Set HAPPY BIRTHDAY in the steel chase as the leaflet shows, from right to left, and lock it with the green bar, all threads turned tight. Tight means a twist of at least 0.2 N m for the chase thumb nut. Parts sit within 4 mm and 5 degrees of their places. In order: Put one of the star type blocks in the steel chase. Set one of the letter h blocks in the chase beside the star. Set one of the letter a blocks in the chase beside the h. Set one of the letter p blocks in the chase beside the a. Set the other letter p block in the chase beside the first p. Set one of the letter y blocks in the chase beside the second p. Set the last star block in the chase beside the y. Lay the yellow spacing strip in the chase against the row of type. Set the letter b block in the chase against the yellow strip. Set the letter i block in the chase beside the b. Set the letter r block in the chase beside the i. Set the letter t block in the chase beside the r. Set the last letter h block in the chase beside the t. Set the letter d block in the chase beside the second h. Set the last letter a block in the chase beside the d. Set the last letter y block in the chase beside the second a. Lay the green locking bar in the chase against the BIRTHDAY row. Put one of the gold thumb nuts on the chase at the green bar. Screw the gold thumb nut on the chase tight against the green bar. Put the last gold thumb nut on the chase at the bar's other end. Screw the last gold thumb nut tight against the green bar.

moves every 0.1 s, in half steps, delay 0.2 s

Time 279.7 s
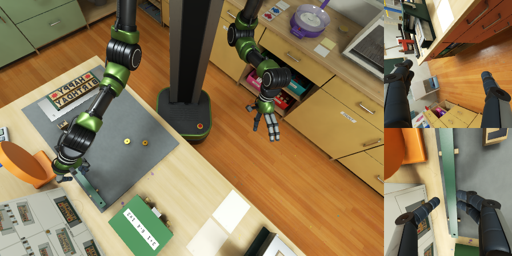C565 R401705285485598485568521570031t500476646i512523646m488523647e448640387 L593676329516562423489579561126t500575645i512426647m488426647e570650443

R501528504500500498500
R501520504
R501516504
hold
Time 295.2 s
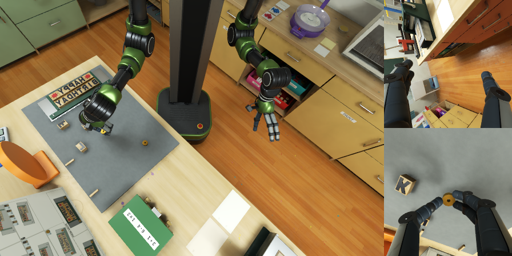C565 R415703335501600500600499490017t500482645i512517646m488516647e458650415 L593676329516562423489579561126t500575645i512426647m488426647e570650443

R362498544498462502500
R362498544498462502500
R362498542498464502500
R362498542498464502500
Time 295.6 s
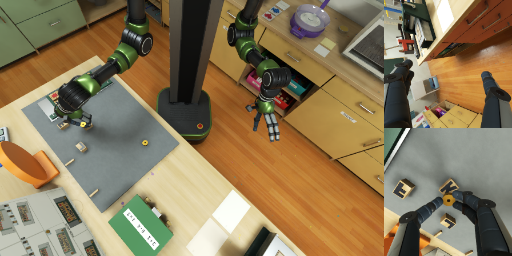C565 R391703342501600500599499513017t500482645i512516646m488516647e455650417 L593676329516562423489579561126t500575645i512426647m488426647e570650443

R368496541498464502500
R380496537498466502500
R399496531500472502500
R425496526500480502500
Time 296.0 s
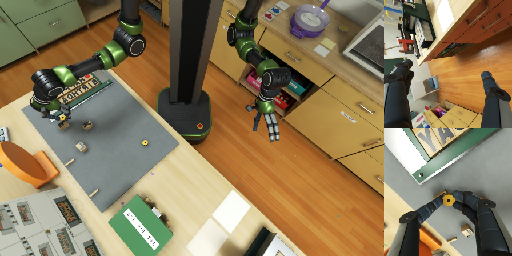C565 R368703349501600500594499534017t500482645i512516646m488516647e447649415 L593676329516562423489579561126t500575645i512426647m488426647e570650443

R456496516500488502500
R481496508t500505498i500496498m500496498
hold
hold
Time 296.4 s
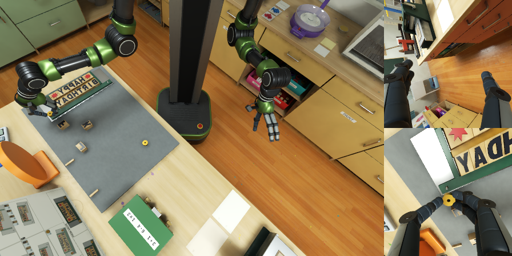C565 R355703353500600500589499545017t500482645i512517646m488516647e440647413 L593676329516562423489579561126t500575645i512426647m488426647e570650443

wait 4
R502496500
hold
hold
R502498502
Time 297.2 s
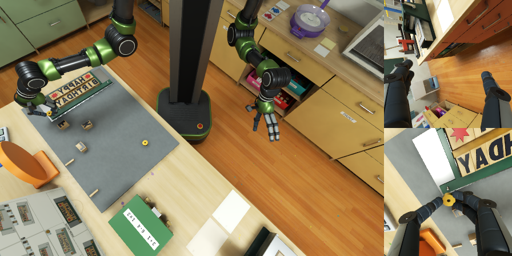C565 R355703353500600500589500545017t500482645i512517646m488516646e440647413 L593676329516562423489579561126t500575645i512426647m488426647e570650443

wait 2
R497502510
R494510517498500500500
R492520519
R494526515
R497522508
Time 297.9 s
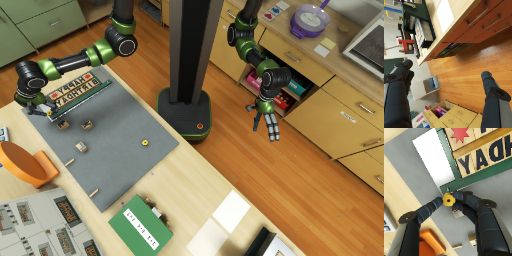C565 R354704354500600500589500545017t500482645i512517646m488516646e440647413 L593676329516562423489579561126t500575645i512426647m488426647e570650443

R501516504
R502508502
R502506502
R502506502
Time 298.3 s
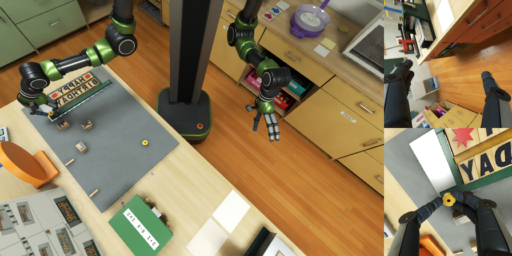C565 R353708355500600500589500545017t500482645i512517646m488516646e439647414 L593676329516562423489579561126t500575645i512426647m488426647e570650443

R500506502
hold
hold
hold
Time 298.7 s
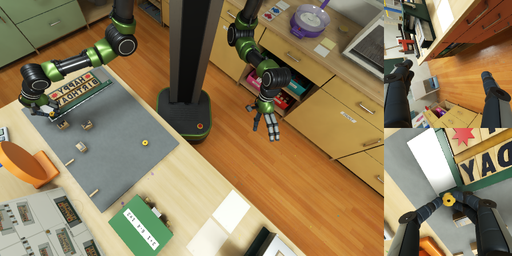C565 R354709355500600500589500545017t500482645i512517646m488516646e439647414 L593676329516562423489579561126t500575645i512426647m488426647e570650443

R502500502500538500500
R502502504500580500500
R501502504500612500500
R501500504500622500500t500507498i500496500m500495499
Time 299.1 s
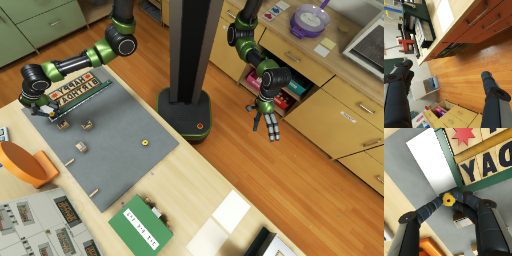C565 R353710355500600500591500541017t500482645i512517646m488516646e439647413 L593676329516562423489579561126t500575645i512426647m488426647e570650443

R501500504500626500500
R502498504500626500500t500508497i500495499m500494498
R502500504502628500500
R502500504502628500500m500493498
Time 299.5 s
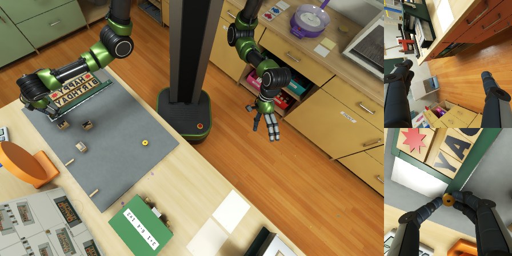C565 R354710356501600499596499474017t500482645i512516646m488516646e436644407 L593676329516562423489579561126t500575645i512426647m488426647e570650443

R502498504502628500500
R502498504502626500500
R502498502502626498500
R502498502500626498500
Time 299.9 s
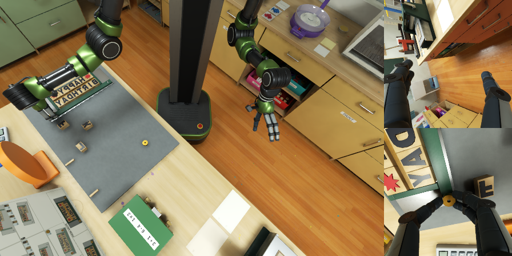C565 R354710356500600499551499414017t500482645i512516646m488516646e426638398 L593676329516562423489579561126t500575645i512426647m488426647e570650443

R504498501500626498500
R504498501500622498500
R502498502502588498500
R502498504
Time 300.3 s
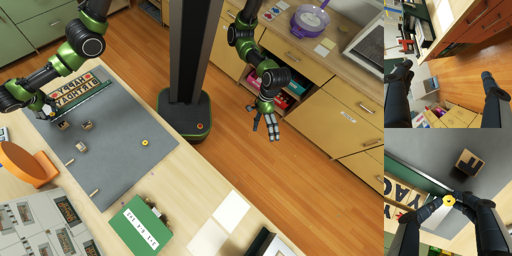C565 R354710356499600499478499402017t500482644i512516646m488516646e415629391 L593676329516562423489579561126t500575645i512426647m488426647e570650443

hold
R502498504500504500500
hold
hold
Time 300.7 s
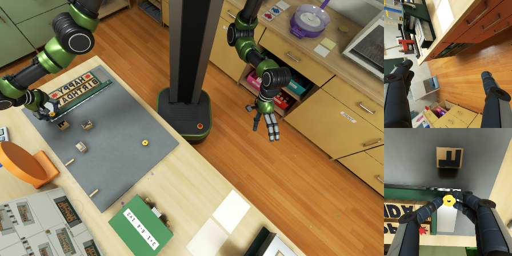C565 R354710356500600500443500418017t500482644i512516646m488516647e409624390 L593676329516562423489579561126t500575645i512426647m488426647e570650443

R502498502498498500500t500505498m500494498
R502498502498496500500t500502499i500498499m500498499
R500492502496484502500t500499500i500501500m500501500
R500486502494468503500t500498500i500502500m500502500
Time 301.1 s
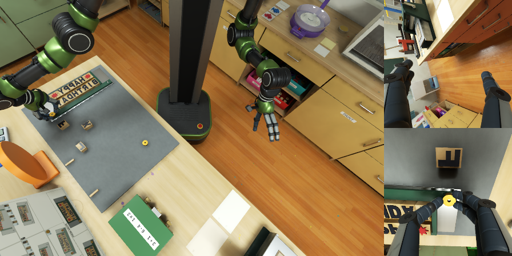C565 R354710356500600500442500418017t500483644i512517646m488516647e409624390 L593676329516562423489579561126t500575645i512426647m488426647e570650443

R500482502496444502500t500497500i500503500m500503500
R500482502498420502500
R500488502500394502500i500503500m500504500
R500494502500374502500t500498501
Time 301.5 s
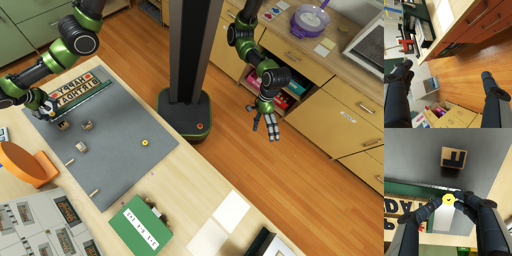C565 R354709356499600497456497410021t500480644i512519646m488518647e413628392 L593676329516562423489579561126t500575645i512426647m488426647e570650443

R500496502500364502500
R500498502500360502500
R501498504500358502500
R500498502500358502500
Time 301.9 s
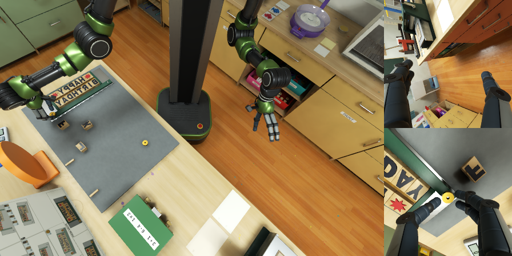C565 R354708355501600496514496401026t500478645i512521646m488522647e422635396 L593676329516562423489579561126t500575645i512426647m488426647e570650443

R500498502499358504500
R500498500499362504500
R500502500499372504500
R500506500499390504500
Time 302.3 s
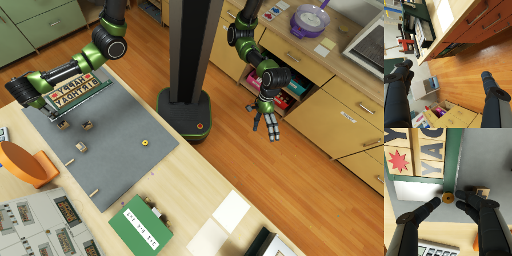C565 R354708356504600499589496454027t500477645i512522646m488522647e432643404 L593676329516562423489579561126t500575645i512426647m488426647e570650443

R500510500498416502500
R500512500498440502500
R500508500498466500500
R502504500498484500500
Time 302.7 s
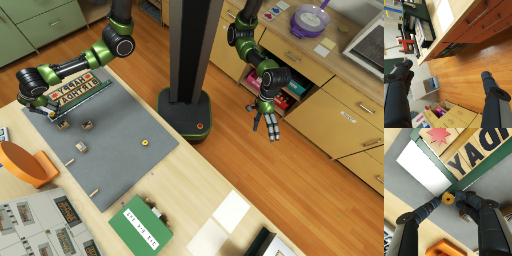C565 R354709356503600501598497521027t500477645i512522646m488522647e438646411 L593676329516562423489579561126t500575645i512426647m488426647e570650443

R502500502
hold
hold
Rt500504500i500496500m500496500
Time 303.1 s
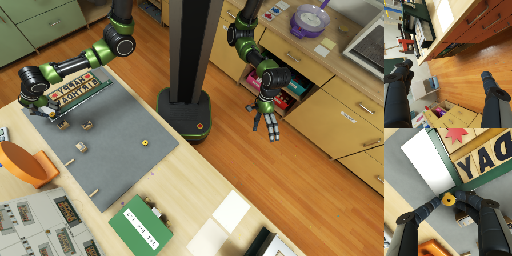C565 R353710355502600501593498535027t500477645i512522646m488522647e438646412 L593676329516562423489579561126t500575645i512426647m488426647e570650443

R500500502t500505500m500495500
R502500502500502500500t500505500i500496500m500495500
R502500502500504500500t500505500i500495500m500495500
R502500502500508500500t500499500m500495500
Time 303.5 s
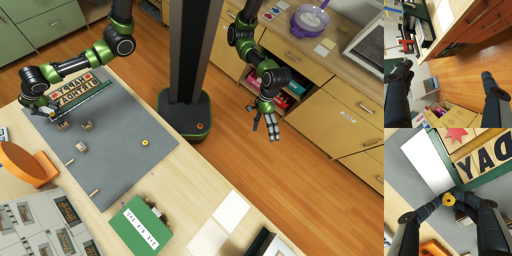C565 R353710355502600501594498535021t500481645i512519646m488519647e438646412 L593676329516562423489579561126t500575645i512426647m488426647e570650443

R502500502500520500500t500499500i500501500m500498500
R502500504500554498500t500504498i500499499m500498499
R501500504500592498500t500509497i500497498m500496498
R500498502500620500500t500511496i500494498m500494497
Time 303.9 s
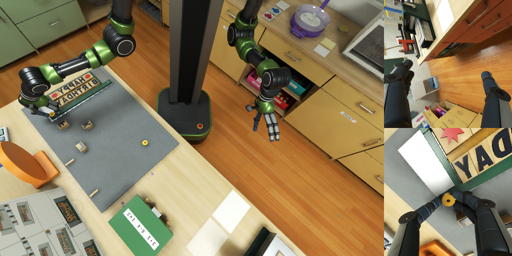C565 R354710355502600500596498528019t500481646i512517647m488516647e438646412 L593676329516562423489579561126t500575645i512426647m488426647e570650443

R501498504500630500500t500510497i500495499m500496498
R502496504500632502500m500495498
R502496504502632500500
R502498502502632500500m500494498
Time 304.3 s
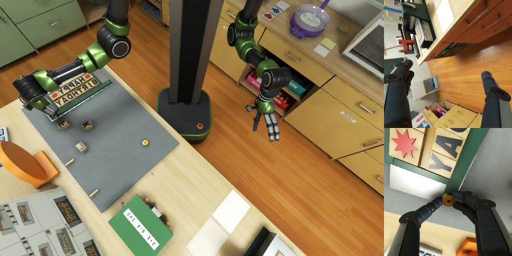C565 R353711356503600498592496461016t500483645i512516646m488516646e434644406 L593676329516562423489579561126t500575645i512426647m488426647e570650443

R502498502502632498500i500495498
R504496501500632500500
R502496502500632498500
R502498502500632498500
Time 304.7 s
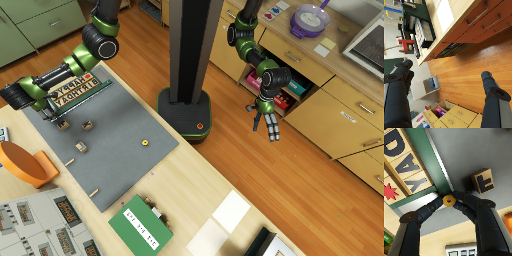C565 R354711356501600496537496407016t500483645i512516646m488516646e425637398 L593676329516562423489579561126t500575645i512426647m488426647e570650443

R502496502500624498500
R502496502502588498500
hold
R500496502500516498500
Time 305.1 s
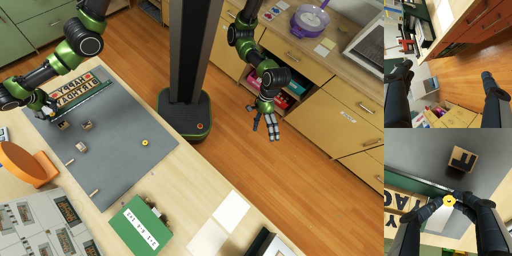C565 R354711356498600497462497407016t500483645i512516646m488516646e415629392 L593676329516562423489579561126t500575645i512426647m488426647e570650443

hold
hold
R500498500498498500500t500506498i500495499m500495499
R500496500498496500500t500502500i500498500m500498500
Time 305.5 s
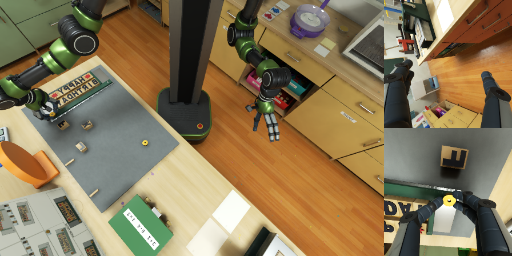C565 R354711356499600498451498413016t500483645i512517646m488516646e412627391 L593676329516562423489579561126t500575645i512426647m488426647e570650443

R500490502498486500500t500499500i500501500m500501500
R500484502500472500500t500498500i500502500m500502500
R500482502500446500500t500497499i500503499m500504499
R500482502500422502500t500497500i500503500m500504500
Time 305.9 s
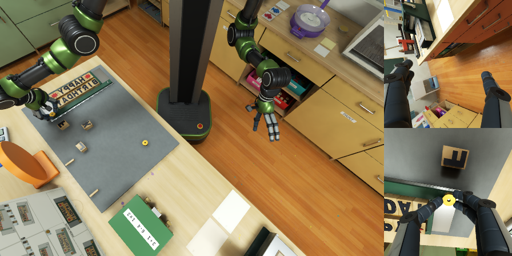C565 R354710356499600497455497411019t500482646i512518647m488517647e412627392 L593676329516562423489579561126t500575645i512426647m488426647e570650443

R502488502500398502500t500497500
R502494502500380502500m500502500
R502498502500370502500t500498500i500501500
R500498502500366502500i500501500m500501500
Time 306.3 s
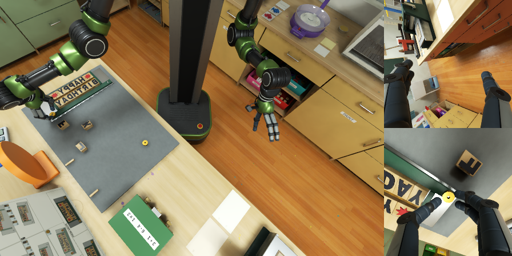C565 R354708356500600496502496400025t500479645i512521646m488521646e418632394 L593676329516562423489579561126t500575645i512426647m488426647e570650443

R500498502500364502500
R500498502500364502500
R502498502500364502500
R502498500500366502500
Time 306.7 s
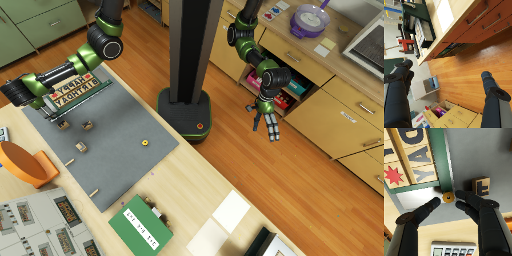C565 R353708356503600498573496432027t500477645i512522647m488522646e428640400 L593676329516562423489579561126t500575645i512426647m488426647e570650443

R502502500499378504500
R500506500498394502500
R500512500496420502500
R500512500498444502500
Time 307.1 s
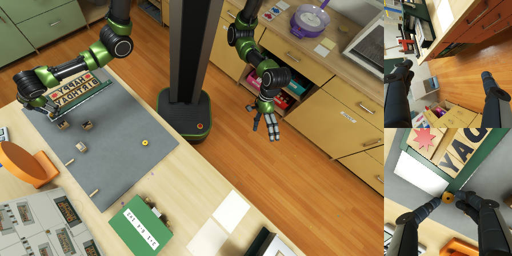C565 R354708356503600501600497502028t500477645i512522647m488522646e436645409 L593676329516562423489579561126t500575645i512426647m488426647e570650443

R500508502498468502500
hold
hold
hold
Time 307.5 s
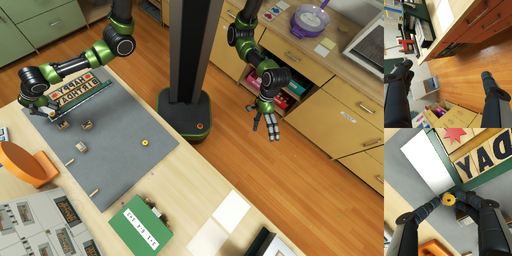C565 R353710355502600501594498534028t500477645i512522647m488522646e438646412 L593676329516562423489579561126t500575645i512426647m488426647e570650443

hold
R502500502t500504500i500495500m500495500
R502502502
R502502502500502498500t500504500i500495500
Rt500504500i500495500m500495500
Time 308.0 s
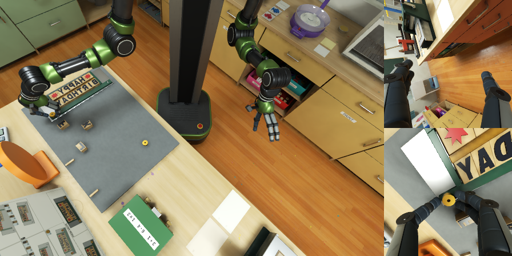C565 R353710355502600501594498535024t500479645i512520647m488520646e438646412 L593676329516562423489579561126t500575645i512426647m488426647e570650443

R500498502500508500500t500499500i500495500m500495500
R500498502500520500500t500501500i500499500m500499500
R502498502500556500500t500504499i500498499m500498499
R502500502500592498500t500508497i500496498m500496498
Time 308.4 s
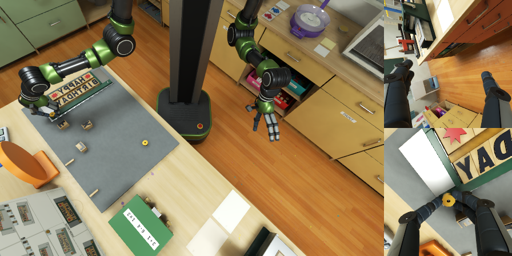C565 R353710355502600501595497532018t500481645i512516647m488516647e438646412 L593676329516562423489579561126t500575645i512426647m488426647e570650443

R500500502500618500500t500509497i500495498m500494498
R500498502500628500500
R502498502500632502500
R502498502502634500500i500495498m500494498
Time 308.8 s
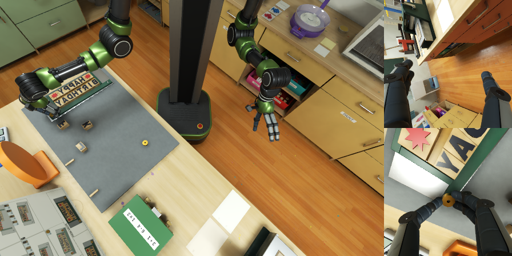C565 R354711356504600499598496480016t500482645i512515646m488516646e436645408 L593676329516562423489579561126t500575645i512426647m488426647e570650443

R502498502502634500500
R502498502502632498500
R502498502502632498500
R502496502502632498500
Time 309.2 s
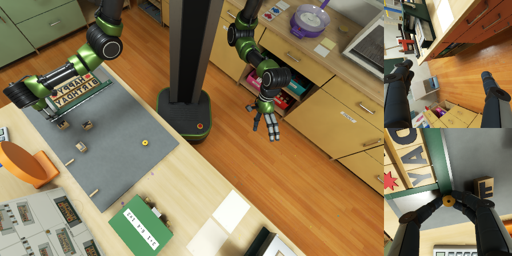C565 R354711356501600496554496416016t500482645i512515646m488516646e428639400 L593676329516562423489579561126t500575645i512426647m488426647e570650443

R502496502502632498500
R502496502502626498500
R502496502500588498500
R501496504500546498500
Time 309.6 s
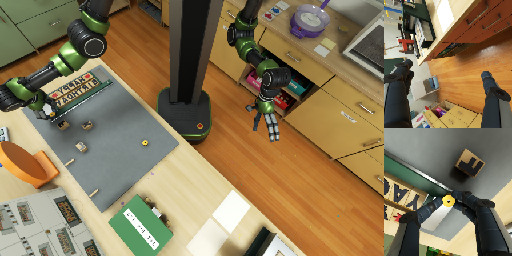C565 R354711356499600497489496401016t500482645i512515646m488516646e417631393 L593676329516562423489579561126t500575645i512426647m488426647e570650443

hold
hold
hold
R502498502500500500500
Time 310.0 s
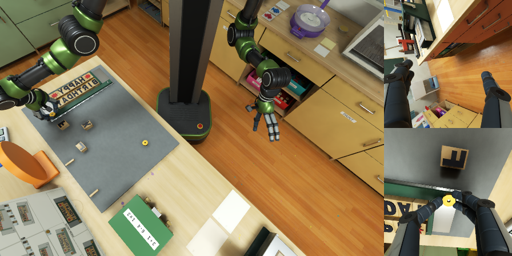C565 R354711356498600498452497412016t500483645i512515646m488516646e412627391 L593676329516562423489579561126t500575645i512426647m488426647e570650443

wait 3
Rt500506498m500495498
R501496504498498498500t500502499i500498499m500498499
R501490504498486498500t500499500i500501500m500501500
R499484504498470498500t500498500i500502500m500502500
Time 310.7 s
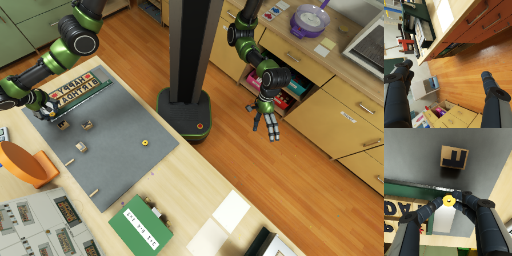C565 R354711356498600498452497413016t500483645i512515646m488516646e412627391 L593676329516562423489579561126t500575645i512426647m488426647e570650443

R500480502498444500500t500497500i500502500m500503500
R500482502498422500500t500496500i500502500m500503500
R502488502500398500500t500498500i500503500m500504500
R500494500500380502500t500498500
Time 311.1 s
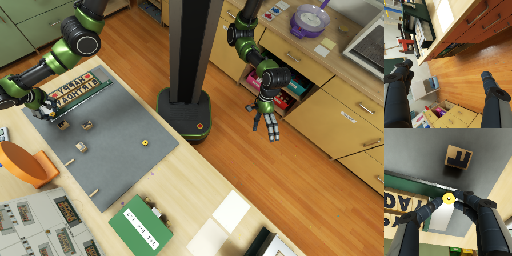C565 R354709356499600497466497406020t500481645i512518647m488518646e414629392 L593676329516562423489579561126t500575645i512426647m488426647e570650443

R502498500500370502500i500502500
R500498502500366502500
R500498502500364502500
R500498502501364504500t500499501
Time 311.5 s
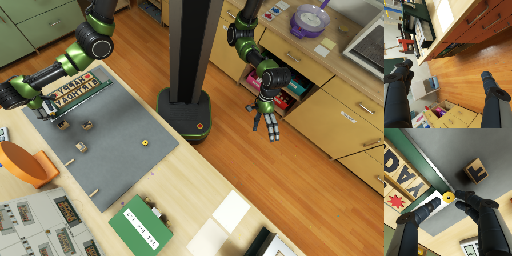C565 R353708356502600496531496405026t500478645i512521647m488522647e423636396 L593676329516562423489579561126t500575645i512426647m488426647e570650443

R502498502499364504500
R502498500498366502500
R502502500498378502500
R500506500498394502500
